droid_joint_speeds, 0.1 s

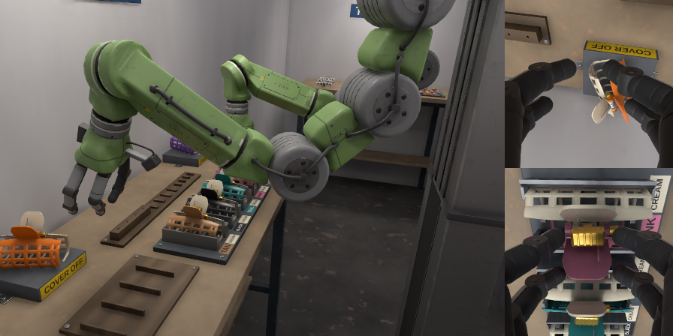R joints -11 -27 67 69 126 141 -46, 435 -129 939, 0 1 -100, -100 -4 0, 37, tips 18 -26 146, 18 27 146, -18 29 147, -18 -29 147. L joints 25 6 33 88 142 142 20, 547 332 1019, 35 -16 -92, 0 98 -17, 20, tips 19 18 147, 18 -18 147, -18 -40 147, -18 41 147. Torso joints 793. Base. Camera 127 899 1333, 23 -91 -35, -96 -26 4

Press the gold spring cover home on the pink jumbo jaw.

[0.00, 0.00, 0.00, 0.00, 0.00, 0.00, 0.00, 0.71, 0.000, 0.000, 0.000, 0.000, 0.000, 0.000, 0.000, 0.000, 0.000, 0.000, 0.000, 0.000, 0.00, 0.00, 0.00, 0.00, 0.00, 0.00, 0.00, 0.84, 0.000, 0.000, 0.000, 0.000, 0.000, 0.000, 0.000, 0.000, 0.000, 0.000, 0.000, 0.000, 0.000, 0.000, 0.000, 0.00]
